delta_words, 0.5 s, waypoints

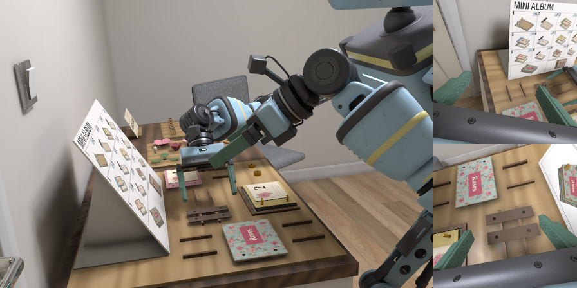R -46 421 975, 12 71 -69, -99 1 -16, 110. L 3 225 706, -79 58 22, 28 1 96, 110. Base. Camera 482, -2 29 96, 100 7 0

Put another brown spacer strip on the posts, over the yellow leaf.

R left 8 down 5 near 3 tipnear 1 tipleft 1 L right 0 tipaway 0 B500500500
